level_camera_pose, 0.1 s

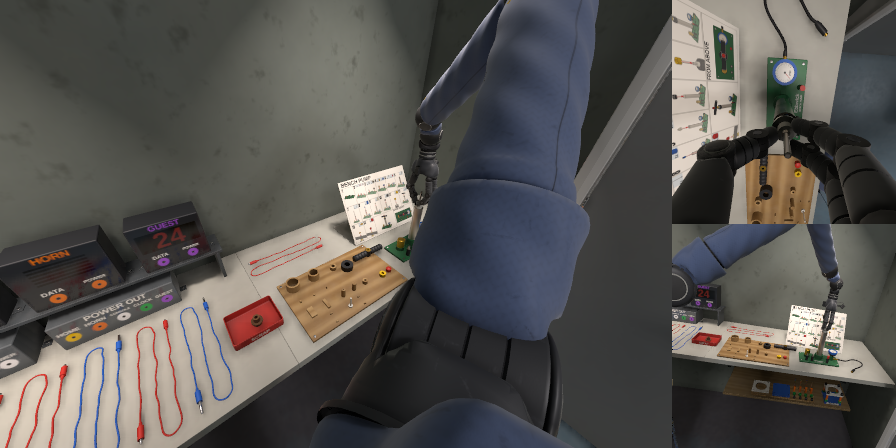R 347 473 894, 1 100 -4, 58 -4 -81, 11, tips 0 -18 177, 15 18 178, -15 12 177. Base. Head -57 33. Camera 700, 0 55 83, 100 0 0
R587618473501600496558496419011t500500500i500500500m500500500 B500500500 E500500

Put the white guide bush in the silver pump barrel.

R587619473501600496558496419000t500504499i500495499
